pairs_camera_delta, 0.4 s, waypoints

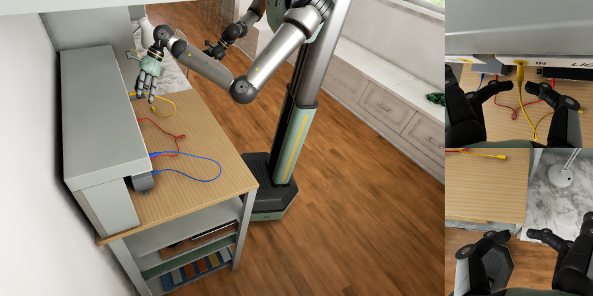R -98 -415 1328, -64 70 33, -53 -71 46, 24, tips 0 -22 129, 23 102 129, 0 20 130, -23 103 129. L -323 -208 963, -47 86 20, -46 -43 78, 18, tips 0 19 129, 23 -104 128, 0 -16 131, -23 -101 130. Base. Camera 783, 5 -70 -71

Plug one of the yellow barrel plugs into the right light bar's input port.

R: position x=+0 y=+0 z=+0 rotation rx=+0.0 ry=+0.0 rz=+0.1 grip=+1 thumb thumb_x=+0 thumb_y=+0 thumb_z=+0 index index_x=+0 index_y=+0 index_z=+0 middle middle_x=+0 middle_y=+0 middle_z=+0 ring ring_x=+0 ring_y=+0 ring_z=+0 | L: position x=+0 y=+1 z=+1 rotation rx=+0.0 ry=-0.1 rz=-0.2 grip=+1 thumb thumb_x=+0 thumb_y=-1 thumb_z=+0 index index_x=+0 index_y=+1 index_z=+1 middle middle_x=+0 middle_y=+1 middle_z=+0 ring ring_x=+0 ring_y=-2 ring_z=-1 | base forward=+0 left=+0 turn_left=+0.0
